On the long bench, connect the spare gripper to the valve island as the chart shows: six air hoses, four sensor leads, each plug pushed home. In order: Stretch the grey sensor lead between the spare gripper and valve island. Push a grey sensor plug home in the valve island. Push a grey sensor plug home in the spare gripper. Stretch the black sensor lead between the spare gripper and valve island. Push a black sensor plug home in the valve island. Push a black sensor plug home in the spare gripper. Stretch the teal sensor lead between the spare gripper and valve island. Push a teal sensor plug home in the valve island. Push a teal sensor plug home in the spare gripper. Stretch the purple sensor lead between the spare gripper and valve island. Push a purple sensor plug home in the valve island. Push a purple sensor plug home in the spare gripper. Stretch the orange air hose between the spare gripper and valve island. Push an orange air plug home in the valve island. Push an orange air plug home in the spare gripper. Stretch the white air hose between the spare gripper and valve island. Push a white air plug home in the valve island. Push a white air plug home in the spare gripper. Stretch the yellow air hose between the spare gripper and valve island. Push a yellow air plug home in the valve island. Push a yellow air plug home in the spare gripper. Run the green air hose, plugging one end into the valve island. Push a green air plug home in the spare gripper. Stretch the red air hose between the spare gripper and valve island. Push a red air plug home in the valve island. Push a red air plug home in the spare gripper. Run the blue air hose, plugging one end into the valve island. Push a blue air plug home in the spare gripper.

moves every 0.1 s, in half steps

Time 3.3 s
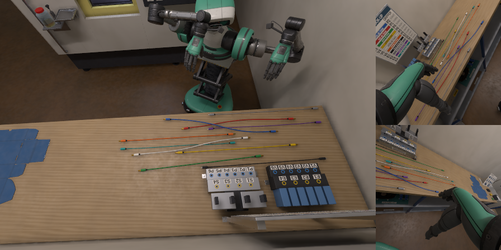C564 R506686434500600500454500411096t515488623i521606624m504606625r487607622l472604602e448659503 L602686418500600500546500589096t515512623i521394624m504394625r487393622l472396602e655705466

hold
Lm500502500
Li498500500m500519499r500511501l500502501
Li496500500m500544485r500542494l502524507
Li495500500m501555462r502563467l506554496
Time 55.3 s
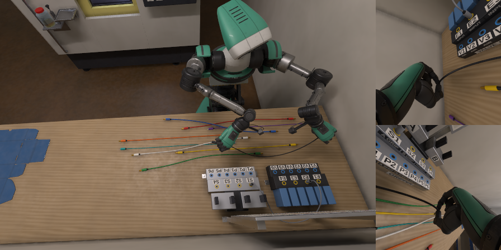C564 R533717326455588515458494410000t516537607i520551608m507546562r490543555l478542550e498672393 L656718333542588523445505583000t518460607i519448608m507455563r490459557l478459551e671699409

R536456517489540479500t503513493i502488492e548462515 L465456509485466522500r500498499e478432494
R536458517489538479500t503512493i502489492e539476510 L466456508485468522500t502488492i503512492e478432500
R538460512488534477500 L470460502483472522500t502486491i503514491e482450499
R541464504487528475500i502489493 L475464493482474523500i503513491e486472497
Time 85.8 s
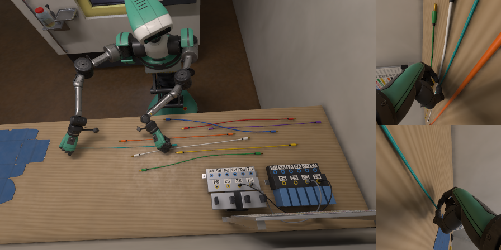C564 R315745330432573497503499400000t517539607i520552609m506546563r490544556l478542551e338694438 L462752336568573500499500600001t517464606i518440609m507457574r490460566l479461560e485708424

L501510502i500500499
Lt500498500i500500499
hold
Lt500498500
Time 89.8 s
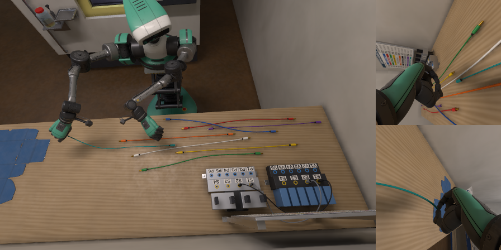C564 R326716339453587514460494408000t517539607i519552609m506546563r490544556l478542551e341680438 L453722343554583513469506595000t518458605i519444607m507456565r490459559l479459553e472693427

R515498511 L515502511t503484488i504515489m500500501l500500501 B504493500
R518498512 L516502513t503483487i504516488m500499499r500499498l500500499 B505491500
R515502511 L516502513t502487491i502513492m500500497l500499498 B505491500
R519498514 L519498514t502491494i503509495m500500497r500499497 B507490500
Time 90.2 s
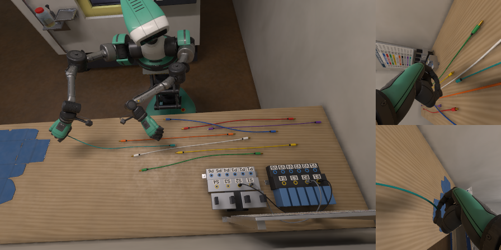C564 R327716339453587514461493408000t517539607i519552609m506546563r490544556l478542551e337679437 L453722343554583513469506595000t518456604i519446606m507456564r490458557l478459552e477693423

R522500515 L522500515t501496497i501505498m500500497r500499498l500499498 B507489500
R523498514 L524500516t500502500i499499501m500499497r500499498l500499498 B507488500
R524500516 L524500516t499503501i495497502m500499499 B507487500
R525498518 L523498518m500500502r500500501l501501501 B508487499
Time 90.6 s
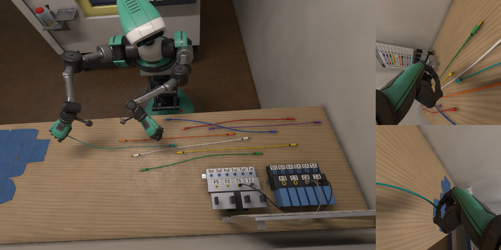C564 R327716339453587514461493408000t517539607i519552609m506546563r490544556l478542551e331678436 L453722343554583513469506595000t518458605i519444607m507455561r490457555l478458550e482693419

R527498517 L526498519t499500500i499500500m500501505r500501503l501502503 B508486500
R527500517 L528500519t501491495i502509495m500501505r500501504l501502504 B508486500
R529498518 L529500518t503483489i504516489m500500502r500501502l500500502 B508485500
R528498521 L528500521t503483488i503516488m500500499r500500499l500499499 B509485499
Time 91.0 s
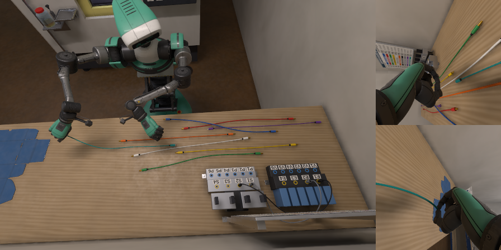C564 R326715339453587514460493408000t517539607i519552609m506546563r490544556l478542551e325677433 L453722343554583513469506595000t517456604i520447606m507456566r490458559l478459553e485693415

R528498521 L528500521t503487491i502511492m500500497r500499497 B509485500
R530500520 L530500520t503492495i502507496m500500497l500499498 B510485500
R532498519 L533500521t502497498i501503498m500500497r500499498l500499498 B509484500
R530498520 L531500522t501502501i500498501m500499497r499499498l500499498 B509484500
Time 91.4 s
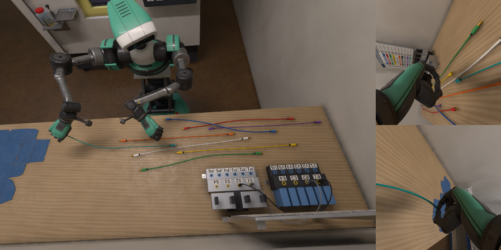C564 R326715339453587514460493408000t517539607i519552609m506546563r490544556l478542551e318676430 L453722343554583513469506595000t517457604i521446606m507456562r490457556l478458551e487694412

R528500521 L528500521t500503501i498497501m500499499l500500499e536498508 B509484500
R529498522 L529498522m500500502r500501501l501501502e537494510 B510485500
R532498519 L530498520t500501500i500499500m500501505r500501503l501502503 B509485500
R532500519 L530500520t501491495i502509495r500501504l501501504 B509485500
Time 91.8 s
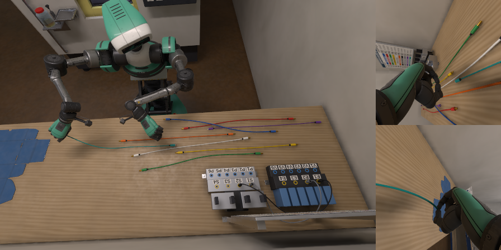C564 R326716339453587514460494408000t517539607i519552609m506546563r490544556l478542551e312676427 L453722343554583513469506595000t517459605i520444607m507456565r490458557l478459552e489694410

R530498520 L528498521t503483489i504516489r500500502l500500502 B509485499
R526498519 L526498519t503482488i503516489m500500499r500500499l500499499 B509486499
R527498517 L525500518t502488492i501511493m500500497r500499497 B508486500
R527498517 L527500517t503492495i502507496l500499498 B508486500
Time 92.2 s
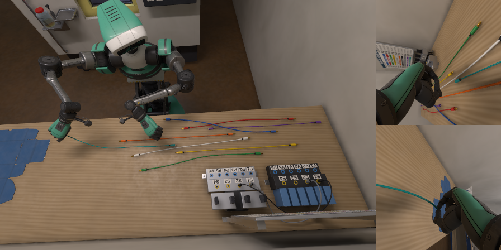C564 R326715339453587514460494408000t517539607i519552609m506546563r490544556l478542551e307675424 L453722343554583513469506595000t516456604i519446606m507456564r490457557l478458552e490694408

R527498517 L525500518t502497498i501503498m500500497r500499498l500499498 B508487500
R522500517 L522498517t501502501i500499501m500499497r500499498l500499498 B507488500
R522500515e507488501 L522500517t500503501i499497501m500499499l500500499 B506489500
R522498515e505490502 L522500515m500500502r500501501l501501502 B506489500
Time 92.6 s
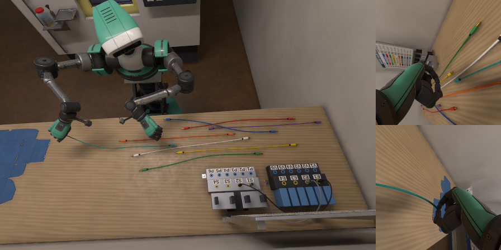C564 R326716340453587515460494409000t517539607i519552609m506546563r490544556l478542551e302673420 L453722343554583513469506595000t517458604i520444607m507455561r490456555l478458550e490695407

R519496514 L519498514t500501500i500499500m500501505r500502504l501502503 B506490500
R517500510 L517500510t502491495i502509495m500501505l501502503 B506491500
R515500509 L515500509t503483489i503516490m500500502 B505492500
R515498509 L515500509t503482488i502516489m500499499r500499499l500499499e515492511 B504493500
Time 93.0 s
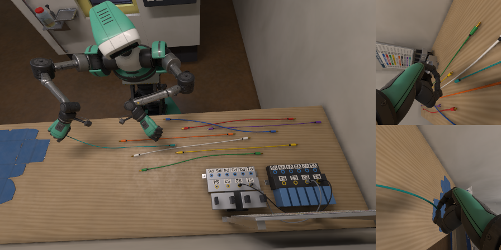C564 R325716339453587515460494408000t517539607i519552609m506546563r490544556l478542551e300672418 L452722342554583513469506595000t517456603i521447605m507456566r490458559l478460553e490695407

R513498510 L513498510t502488492i500511493m500500497r500499497l500499498e515494511 B503494500
R510498509 L508496509t503492495i502507496m500500497 B503495500
R509500505 L507500506t503497498i502503498m500500497r500499498l500499498 B503496500
R505500502 L505500502t501502501i499498501m500499497r500499498l500499498 B502497500
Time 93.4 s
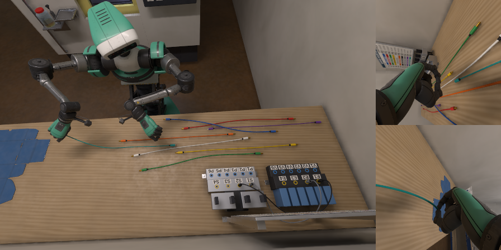C564 R325716339453587515460494409000t517539607i519552609m506546563r490544556l478542551e298672416 L452722343554583513469506595000t517456604i523447606m507455562r490457556l478458551e490695407

R503500503 L505500502t500503501i497497502m500499499l500499499
Lm500500502r500501502l501501502
Lt501497498i500503498m500501505r500501504l501502504
Lt502488492i502511492r500501504
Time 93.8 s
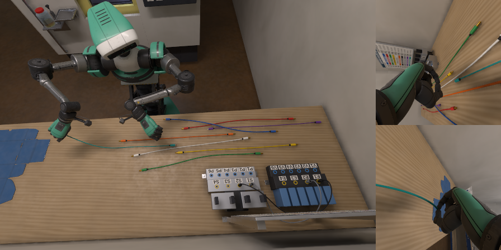C564 R326715340453587515460494408000t517539607i519552609m506546563r490544556l478542551e298672416 L453722343554583513469506595000t518457604i520446606m507456565r490458558l478459553e490695407

Lt503481487i503518487m500500502r500500501l500500501
Lt503485490i504514491m500499497r499499497l500499498
Lt502489493i503510494m500500497r499499497
Lt501494496i502506496m500500497l500499498
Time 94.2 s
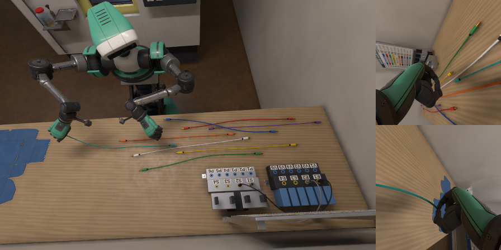C564 R325716340453587515460494408000t517539607i519552609m506546563r490544556l478542551e298672416 L453722343554583513469506595000t517457604i519446606m507455563r490457556l478459551e490695407

Lt500499499i501501499m500499497r500499498l500499498
Lt500503501i500497501m500499498r500499498
Lm500500501r501500500l501500500
Li500498501m500501504r500501502l500501501
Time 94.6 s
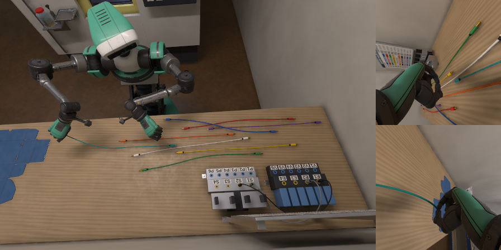C564 R325716340453587515460494408000t517539607i519552609m506546563r490544556l478542551e298672416 L453722343554583513469506595000t517459604i519444607m507455562r490457555l478458550e490695407

R488510498502494504500 L497506497500504504500t500502501i500499501m500501504r500502502
R471526493503484507500 L490518491499510509500t500505501i499497501m499501506r500502506l501502505e507494506
R456540488505478511500 L485528489501514513500t500509502i499494501m499500506r500501504l501502507e513494510
R451542488505476513500 L482530488501516513500t500508501i499494500m500500506r500501507l501502507
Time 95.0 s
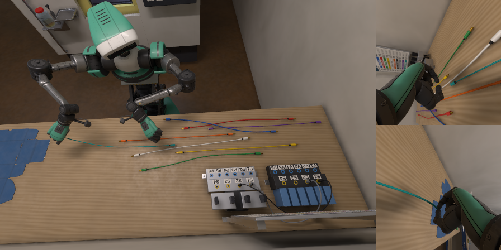C564 R319721338447584511471494405000t517539607i519552609m506546563r490544556l478542551e294674418 L450726341550586510475504597003t517466606i519439608m506456569r490459561l478461556e491694408

R451542488505476513500t502514492i503487491 L482530488502518514500m500500506
R454540489505476513500t502513493i503488492r500500499 L483530486500518515500i499499500r500501504
R454542489505476513500t502512493i503489492 L484530487500516515500r500500502l500500501
R452544490505474513500t502514492i503487491e463542520 L484530487499516513500
